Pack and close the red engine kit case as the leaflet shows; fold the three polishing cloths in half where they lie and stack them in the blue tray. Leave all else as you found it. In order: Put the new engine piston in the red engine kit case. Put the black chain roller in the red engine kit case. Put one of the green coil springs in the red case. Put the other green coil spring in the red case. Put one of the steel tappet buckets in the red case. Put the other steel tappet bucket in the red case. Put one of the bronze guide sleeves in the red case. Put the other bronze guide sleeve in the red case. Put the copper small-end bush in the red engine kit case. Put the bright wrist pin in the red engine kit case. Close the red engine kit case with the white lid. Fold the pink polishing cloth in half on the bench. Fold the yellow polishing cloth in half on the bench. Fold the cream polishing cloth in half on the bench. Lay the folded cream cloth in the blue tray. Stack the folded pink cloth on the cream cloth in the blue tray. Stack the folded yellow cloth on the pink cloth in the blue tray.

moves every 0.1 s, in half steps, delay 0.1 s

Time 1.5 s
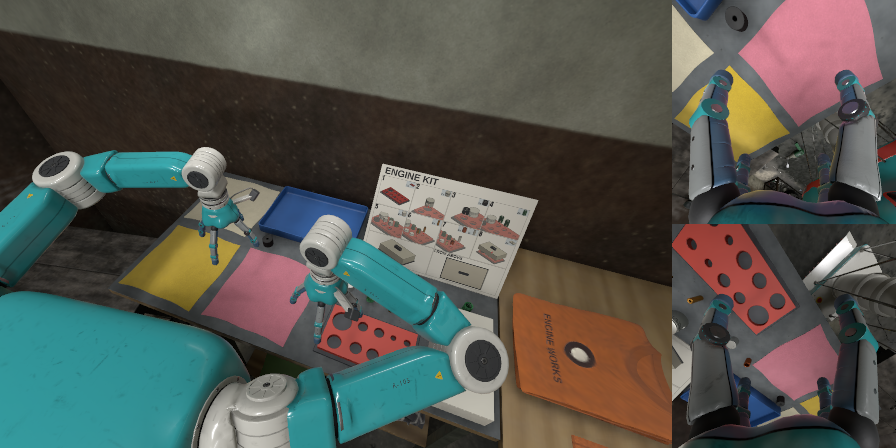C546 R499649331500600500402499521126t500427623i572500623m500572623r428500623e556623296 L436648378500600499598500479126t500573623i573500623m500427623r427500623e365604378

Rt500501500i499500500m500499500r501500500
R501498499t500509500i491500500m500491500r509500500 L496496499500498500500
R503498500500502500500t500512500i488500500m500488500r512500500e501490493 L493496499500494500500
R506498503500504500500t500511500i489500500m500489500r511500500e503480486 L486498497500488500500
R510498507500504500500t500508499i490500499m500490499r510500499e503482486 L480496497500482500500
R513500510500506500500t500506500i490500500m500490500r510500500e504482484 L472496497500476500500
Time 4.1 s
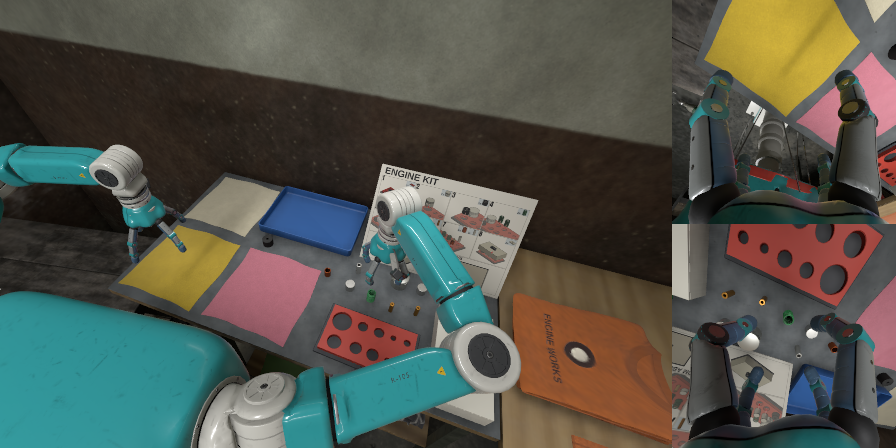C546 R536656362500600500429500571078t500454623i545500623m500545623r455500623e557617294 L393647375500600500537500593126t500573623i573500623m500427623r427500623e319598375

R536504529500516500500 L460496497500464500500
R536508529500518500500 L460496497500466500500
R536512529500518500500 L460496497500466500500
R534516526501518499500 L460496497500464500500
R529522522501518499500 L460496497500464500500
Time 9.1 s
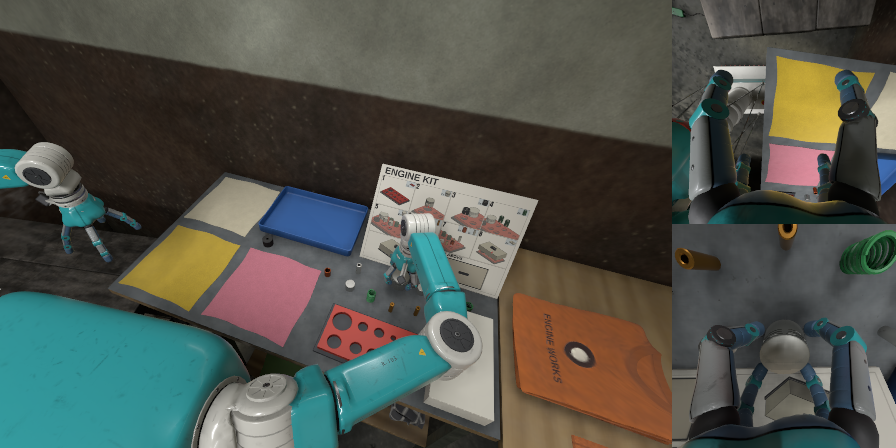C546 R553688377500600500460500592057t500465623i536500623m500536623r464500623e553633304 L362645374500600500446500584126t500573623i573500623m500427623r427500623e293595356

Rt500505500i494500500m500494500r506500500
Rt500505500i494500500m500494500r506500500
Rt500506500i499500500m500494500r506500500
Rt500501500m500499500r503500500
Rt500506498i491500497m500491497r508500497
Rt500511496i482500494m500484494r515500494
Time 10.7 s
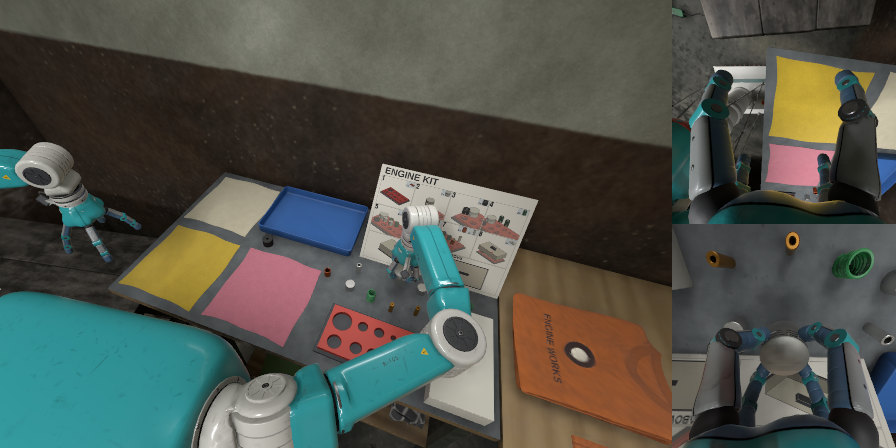C546 R553679376500600500451500587044t500471623i529500623m500528623r472500623e553628304 L362645374500600500446500584126t500573623i573500623m500427623r427500623e293595356

R492456491500464500500
R483466486500464500500
R473476478500464500500
R464486471500462500500
R459492467500462500500
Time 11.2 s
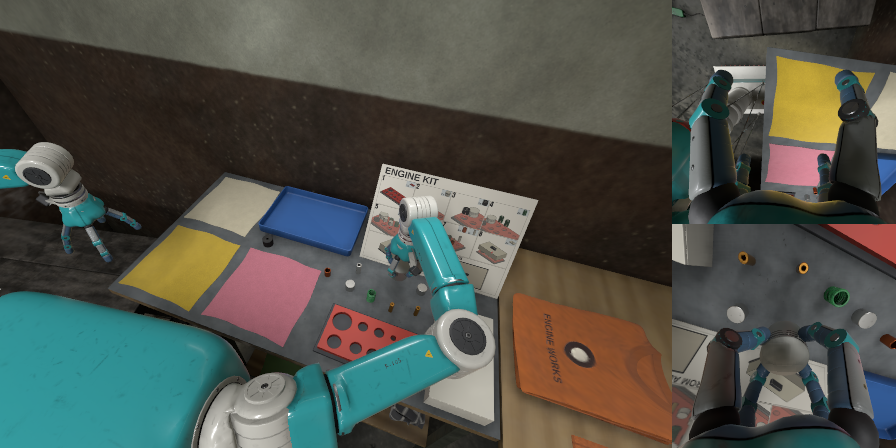C546 R548671372500600500424500565044t500471623i529500623m500528623r472500623e555625300 L362645374500600500446500584126t500573623i573500623m500427623r427500623e293595356

R458496466500464500500
R458498466500464500500
R457498467499464501500
R457496467499464501500
R457496467500464500500
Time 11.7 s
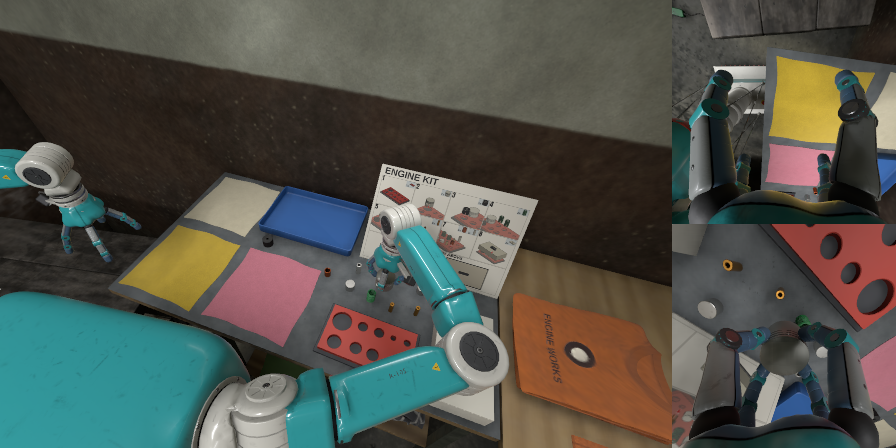C546 R536671363500600500407500536044t500471623i529500623m500528623r472500623e557623294 L362645374500600500446500584126t500573623i573500623m500427623r427500623e293595356

R458498466500464500500
R458498466500462500500
R457498467500462500500
R457498467499464501500
R457496467499464501500
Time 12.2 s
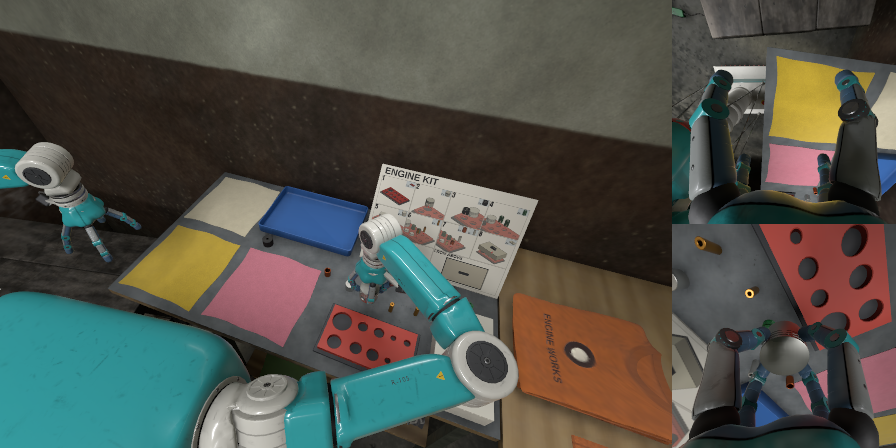C546 R524672354500600500400500502044t500471623i529500623m500528623r472500623e558622290 L362645374500600500446500584126t500573623i573500623m500427623r427500623e293595356

R457496467500464500500
R458498466500464500500
R459500467500464500500
R462506470499464501500
R468518476499472501500
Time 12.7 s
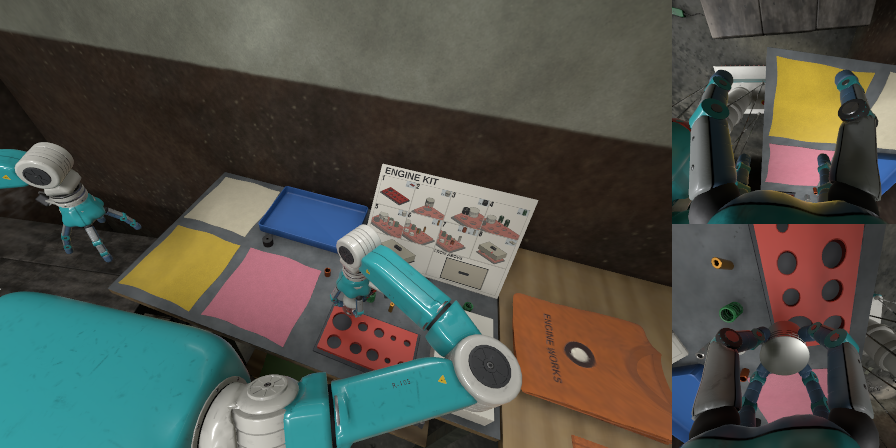C546 R513672346500600500405500468044t500471623i529500623m500528623r472500623e558622289 L362645374500600500446500584126t500573623i573500623m500427623r427500623e293595356

R476530481500482500500
R486536489500490500500
R494536494
R499526499t500515494i479500492m501480492r519500492
R500516500m501480492
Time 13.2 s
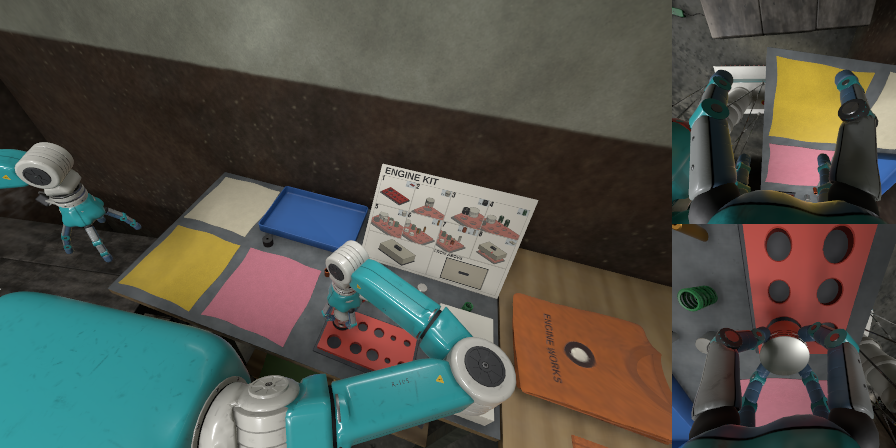C546 R510681343500600499409500460044t500471623i529500623m500528623r472500623e558626289 L362645374500600500446500584126t500573623i573500623m500427623r427500623e293595356

Rm501480492
Rm501480492
Rm501479491
Rm501479491
Rm501480492
R499498499m501480492
R499500499m502480492
Rm502480492
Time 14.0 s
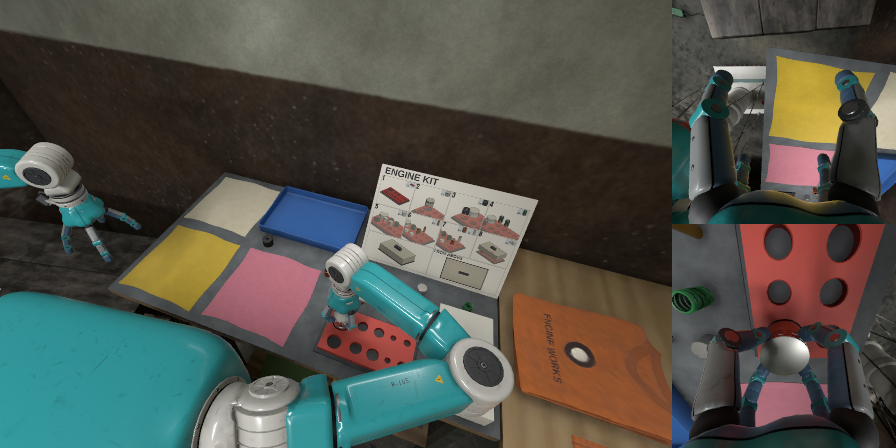C546 R510682343500600499408500460044t500471623i529500623m500528623r472500623e558627289 L362645374500600500446500584126t500573623i573500623m500427623r427500623e293595356

R500502500m502480492
R500504500m502480492
R499504499m502480492
R499504499m502480492
R499504499m502480492
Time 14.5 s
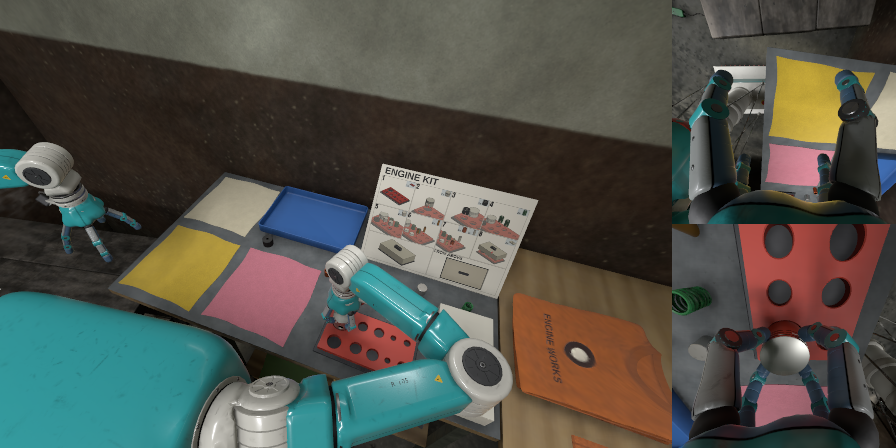C546 R509684343500600500408500460044t500471623i529500623m500528623r472500623e558628289 L362645374500600500446500584126t500573623i573500623m500427623r427500623e293595356

R500504497m502480492
R500506497m502480492
R500506500m502480492
R500504500m502480492
Rm502480492
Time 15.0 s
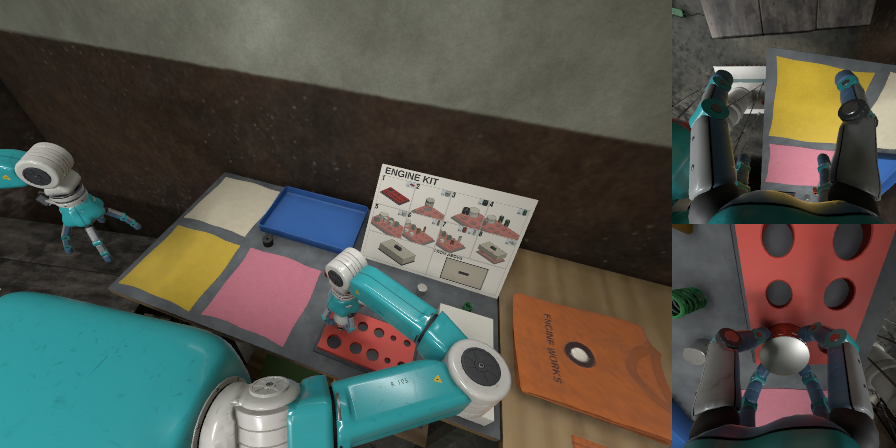C546 R510686344500600499408500460044t500472623i529500623m500528623r472500623e558629289 L362645374500600500446500584126t500573623i573500623m500427623r427500623e293595356

Rm502480492
Rm502480492
Rm502480492
Rt500511496i484500495m502484495r515500495
Rt500504499i494500499m501494499r505500499
Rt500499500i501500500m500501500r499500500
Rt500498500i502500500m500502500r498500500
R499500499t500497500i503500500m500503500r497500500
Rt500496500i504500500m500504500r496500500
Rt500493500i507500500m500507500r493500500
Ri505500500
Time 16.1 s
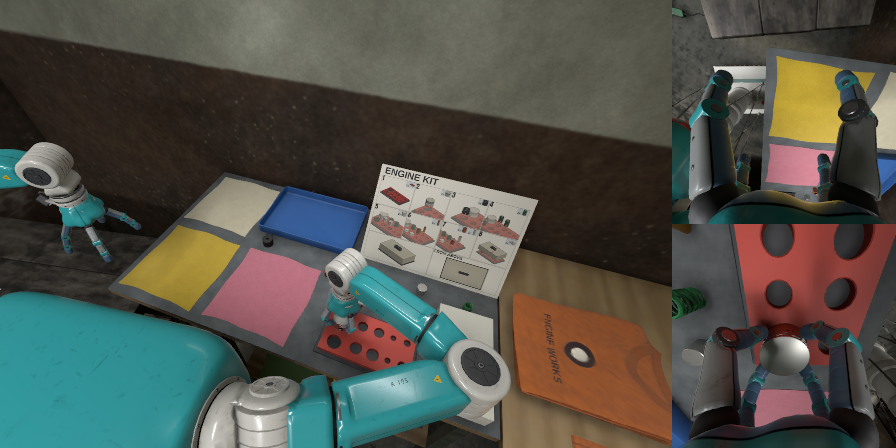C546 R509686343500600499408500460053t500467623i534500624m500533624r468500623e558629289 L362645374500600500446500584126t500573623i573500623m500427623r427500623e293595356

hold
Rt500499500
Rr499500500
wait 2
R500490500
R500482500
R500468497
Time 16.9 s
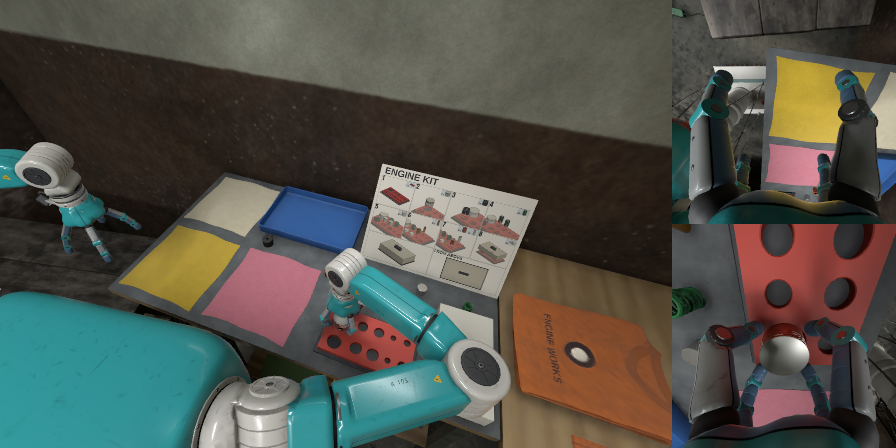C546 R509685344500600499408500460062t500462623i538500624m500538624r463500623e558628289 L362645374500600500446500584126t500573623i573500623m500427623r427500623e293595356

R497456500
R483452517
R467456538
R451472556e475516580
R444486566
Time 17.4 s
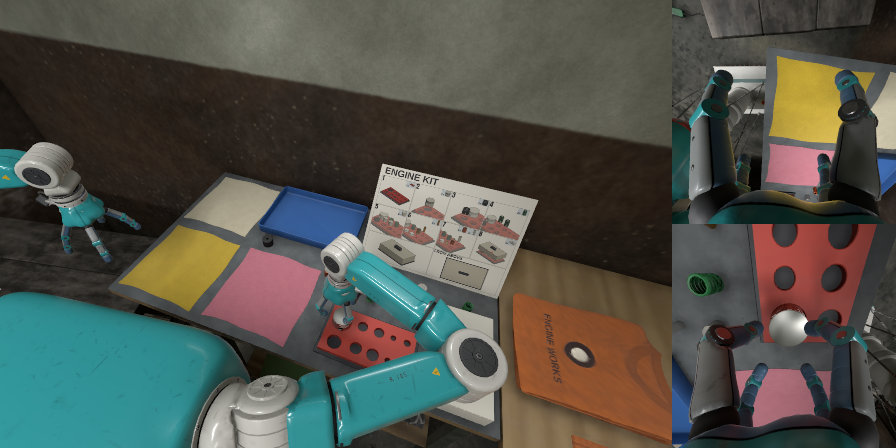C546 R505675349500600500408500460062t500462623i538500624m500538624r463500623e555628300 L362645374500600500446500584126t500573623i573500623m500427623r427500623e293595356

R440492570
R437494570
R437496570503500500500
R437494570e444490577
R438494571e444478571
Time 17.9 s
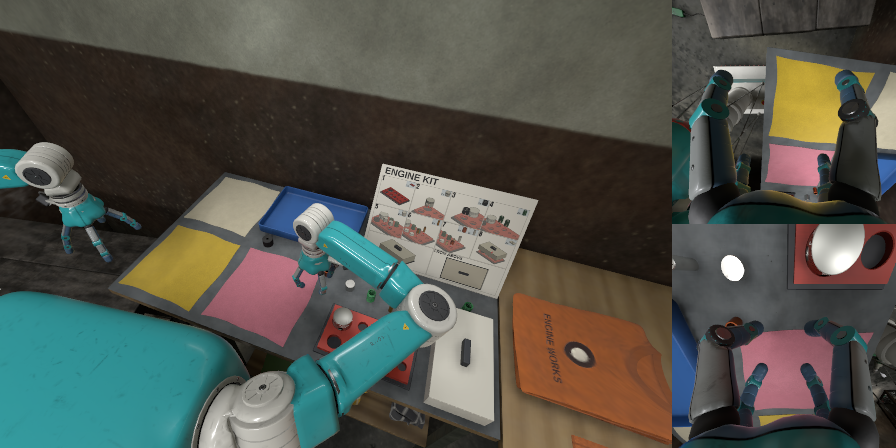C546 R488674368500600500408500460062t500462623i538500624m500538624r463500623e541631324 L362645374500600500446500584126t500573623i573500623m500427623r427500623e293595356

R438492571e436490569
R438494571e434498561
R440494570e429496559
R440494570
R437492570
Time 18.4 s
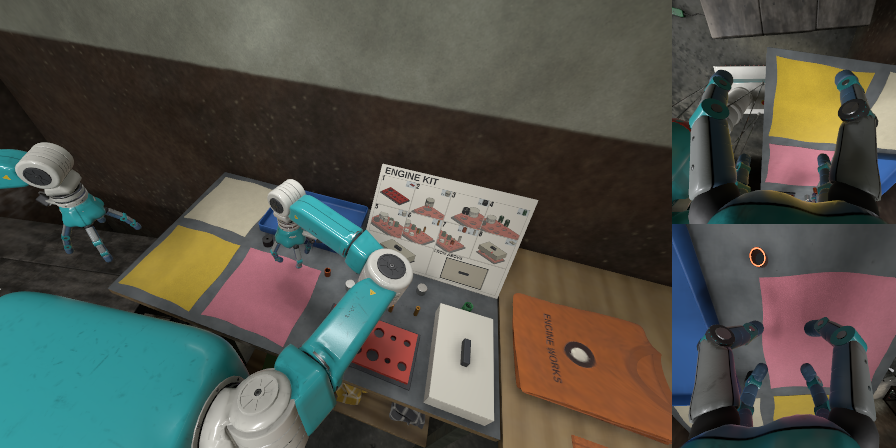C546 R472673388500600500408500460062t500462623i538500624m500538624r463500623e523629341 L362645374500600500446500584126t500573623i573500623m500427623r427500623e293595356

R437492570
R438496569
R444506563
R451518556
R461526543
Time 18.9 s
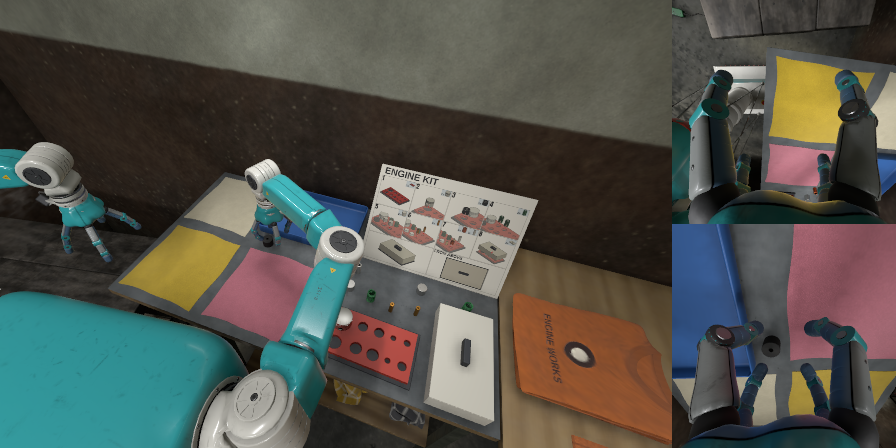C546 R455674406501600500409500459062t500462623i538500624m500538624r463500623e499626351 L362645374500600500446500584126t500573623i573500623m500427623r427500623e293595356

R473528529
R486522517
R491512508
R497504503
hold
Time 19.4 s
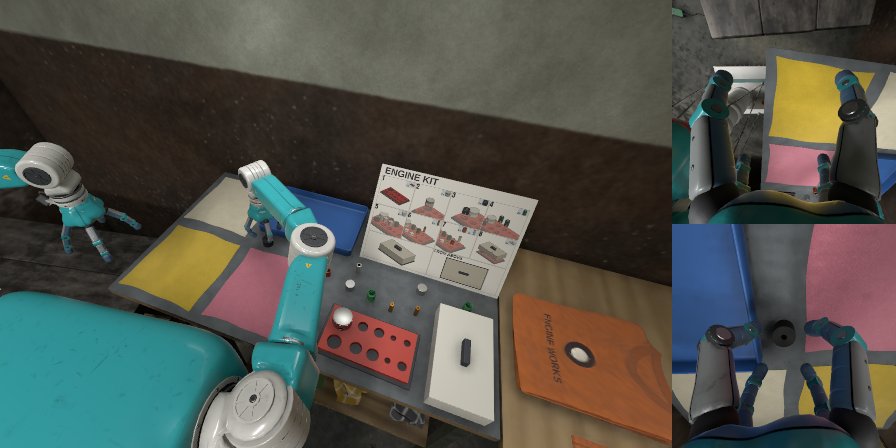C546 R450680413501600500409500459062t500462623i538500624m500538624r463500623e490628352 L362645374500600500446500584126t500573623i573500623m500427623r427500623e293595356

hold
hold
R499500499t500505500i495500500m500495500r504500500
R499504499m500494500r505500500
R499512499t500506500i494500500r505500500
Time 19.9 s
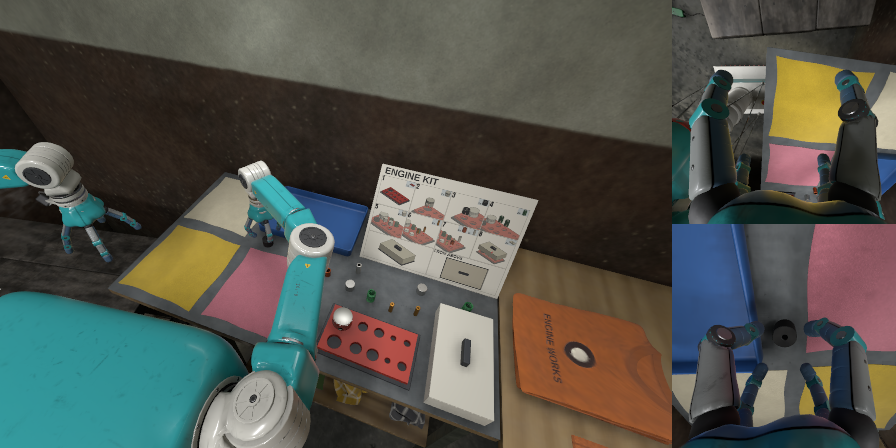C546 R450681413501600500409501460056t500466623i535500624m500535624r465500623e490628352 L362645374500600500446500584126t500573623i573500623m500427623r427500623e293595356

R499518499t500505500i495500500m500495500r505500500
R499524499t500505498i493500498m500493498r506500498
R499526499t500502500i498500500m500497500r503500500
R500524497m500499500r501500500
R500520497
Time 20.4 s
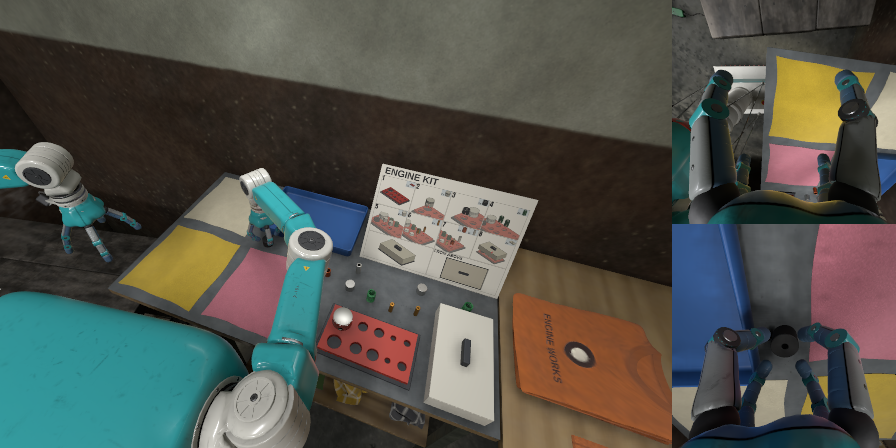C546 R450688413501600500409501460045t500471623i529500623m500529623r471500623e490632352 L362645374500600500446500584126t500573623i573500623m500427623r427500623e293595356

R499514499
R500508500
R500502500500502500500
hold
Rr498500501
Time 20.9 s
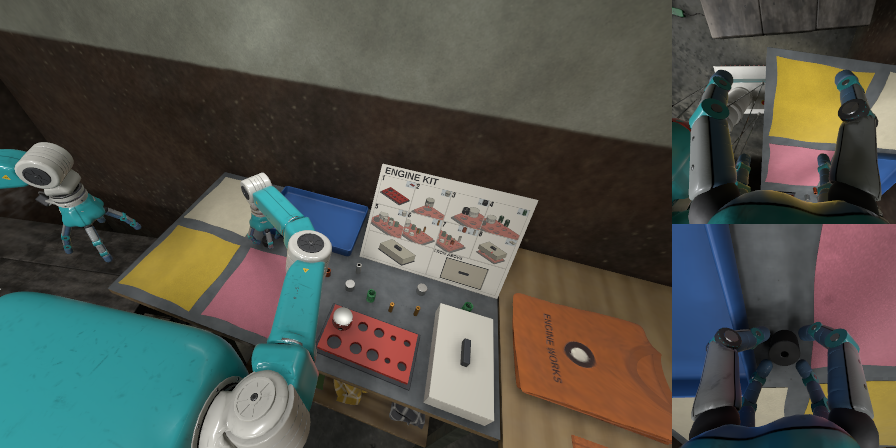C546 R450690413500600500408500460046t500470623i530500623m500529623r471500623e489633352 L362645374500600500446500584126t500573623i573500623m500427623r427500623e293595356

R501496499
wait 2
Rt500505500i494500500m500495500r506500500
hold
Rt500506500i494500500m500495500r506500500
Rt500506500i494500500m500495500r506500500
Rt500505500i494500500m500495500r506500500
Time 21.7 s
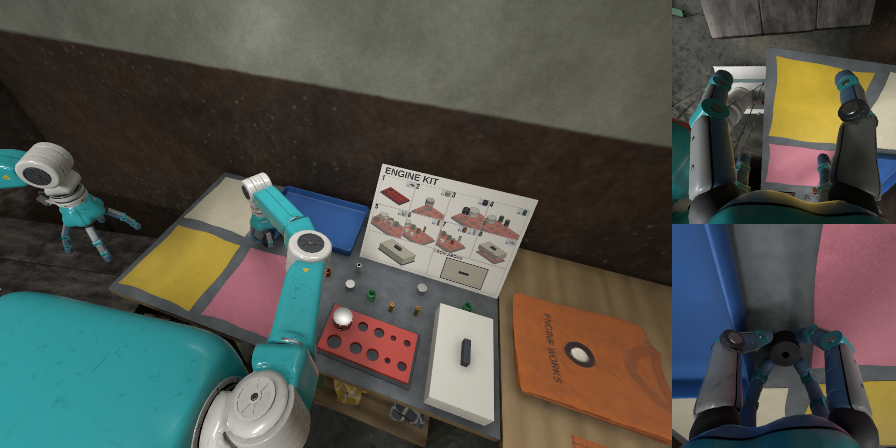C546 R450690413500600500408500460035t500476623i524500624m500525623r475500624e489633352 L362645374500600500446500584126t500573623i573500623m500427623r427500623e293595356

Rt500506500i494500500m500495500r506500500
Rt500502499i497500499m500498499r503500499
Rt500505497i492500496m500492496r508500496
Rt500508496i487500494m500487494r513500494
Rt500510496i485500493m500485494r515500493
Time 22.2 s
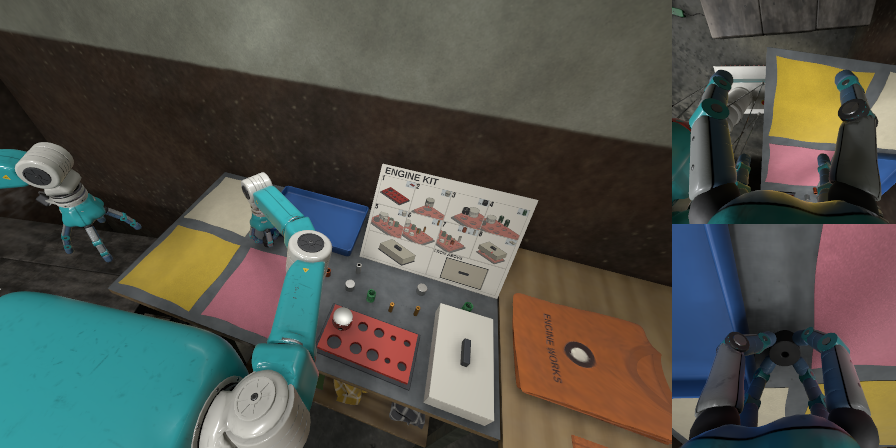C546 R450690413500600500408500460030t500479623i521500623m500522623r479500623e489633352 L362645374500600500446500584126t500573623i573500623m500427623r427500623e293595356

hold
Rt500509496i486500494m500487495
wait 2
R499492499
R499484499
R500470497
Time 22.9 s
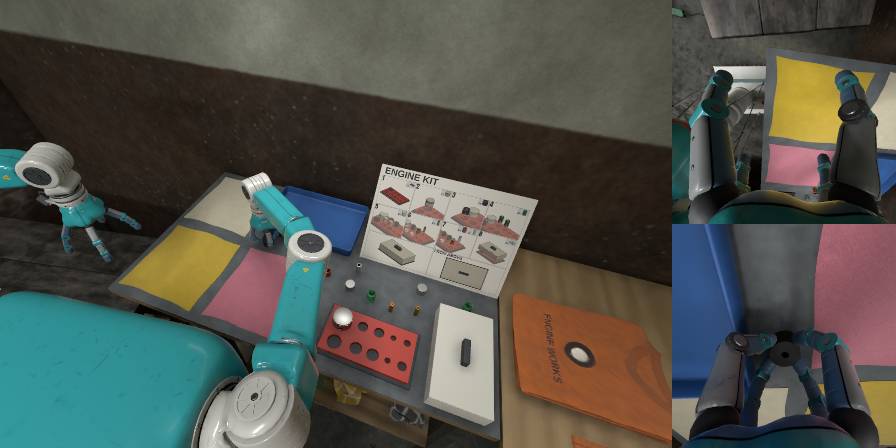C546 R450689413500600500408500460029t500480623i521500623m500522623r479500623e489632352 L362645374500600500446500584126t500573623i573500623m500427623r427500623e293595356

R500458497
R500444497
R504436490
R519448468
R535468444
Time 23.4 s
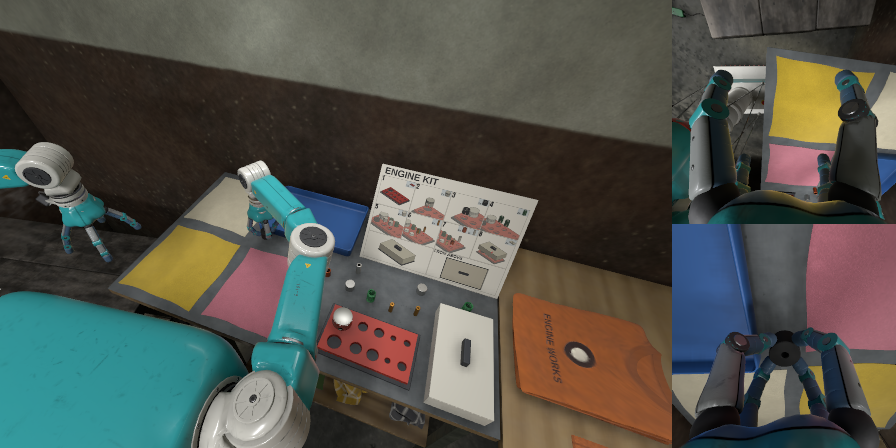C546 R451677411501600500408501460029t500480623i521500623m500522623r479500623e495626352 L362645374500600500446500584126t500573623i573500623m500427623r427500623e293595356

R546486430
R549494427
R548498426
R545498426
R545498426e571514458
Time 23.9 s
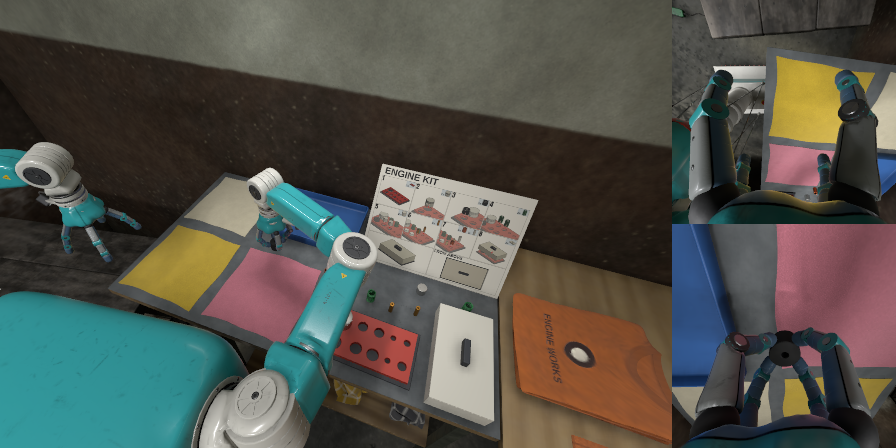C546 R463674393500600501408500460029t500480623i521500623m500522623r479500623e519629343 L362645374500600500446500584126t500573623i573500623m500427623r427500623e293595356

R548498426e564516457
R548496426e561510454
R548496426e564500448
R548498426e561496446
R548498426e556498443
